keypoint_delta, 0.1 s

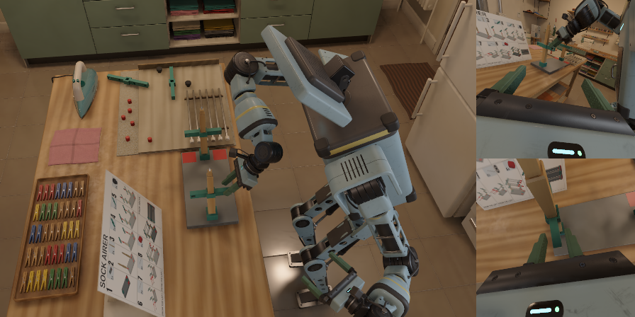R -18 1204 910, -64 76 -10, -15 0 99, 35. L 261 1198 611, -66 1 75, 75 0 66, 110. Base. Camera 1384, 1 76 65, 100 -2 0

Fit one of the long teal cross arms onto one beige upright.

R510479532494500513503500514 L500500500 B500500500
